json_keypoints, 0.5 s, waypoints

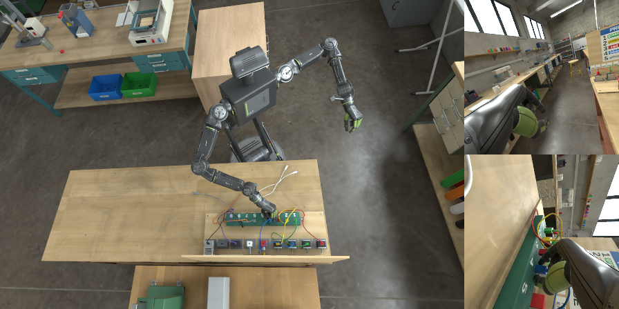R 622 -287 58, 60 -38 -70, 61 79 10, 10, tips 14 29 124, 16 66 125, 7 44 72, -10 40 65, -21 39 58. L 488 348 218, 41 -39 -82, -90 -3 -44, 2, tips 15 -35 123, 16 -60 124, 6 -43 73, -10 -40 65, -21 -39 59. Base. Camera 863 -439 1492, -44 12 -89, 52 84 -15
{"right": {"points": [549.9, -241.9, 142.4, 613.1, -299.1, 56.5, 631.7, -275.1, 59.7], "thumb": [13.9, 29.2, 124.1], "index": [15.8, 65.7, 125.3], "middle": [6.7, 43.6, 72.4], "ring": [-9.8, 40.3, 64.6], "little": [-21.2, 38.8, 58.1]}, "left": {"points": [438.8, 395.0, 316.7, 478.4, 347.4, 213.4, 498.1, 348.1, 222.9], "thumb": [15.5, -34.8, 123.1], "index": [16.3, -60.1, 124.2], "middle": [6.4, -43.4, 73.0], "ring": [-9.8, -40.4, 65.1], "little": [-21.4, -38.9, 58.6]}, "base": [0.0, 0.0, 0.000]}

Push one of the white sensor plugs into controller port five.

{"right": {"points": [544.9, -239.5, 147.7, 606.1, -299.1, 61.4, 628.5, -270.3, 65.3], "thumb": [17.0, 24.4, 124.1], "index": [14.8, 68.0, 124.9], "middle": [5.7, 43.7, 73.7], "ring": [-9.9, 40.4, 65.2], "little": [-21.2, 38.9, 59.6]}, "left": {"points": [427.2, 324.0, 297.8, 459.0, 285.0, 187.9, 486.6, 287.8, 199.0], "thumb": [14.8, -29.2, 124.3], "index": [15.0, -64.9, 125.4], "middle": [6.3, -43.5, 74.5], "ring": [-9.8, -40.3, 66.3], "little": [-21.2, -38.9, 59.8]}, "base": [-0.1, 0.0, 0.000]}
